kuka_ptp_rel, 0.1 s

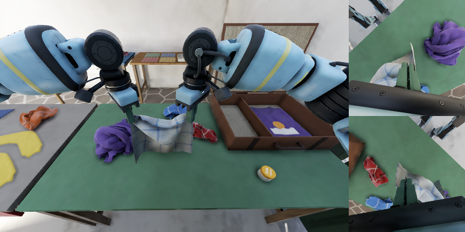R joints 122 21 -82 96 -78 100 -154, 457 -55 1112, 0 1 -100, -77 63 1, 2. L joints 125 36 -86 104 105 -99 20, 457 148 1109, 0 0 -100, 76 65 -1, 2. Torso joints 453. Base. Head 0 41. Camera 169 0 1376, 75 0 -66, 0 -100 0

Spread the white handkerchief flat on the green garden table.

R: PTP_REL {A1 -0.09, A2 -0.79, A3 -0.39, A4 -3.33, A5 -0.67, A6 0.11, A7 -0.12}
R: GRIP(5.5)
L: PTP_REL {A1 -0.34, A2 -1.01, A3 -0.22, A4 -3.31, A5 -0.74, A6 -0.24, A7 -0.88}
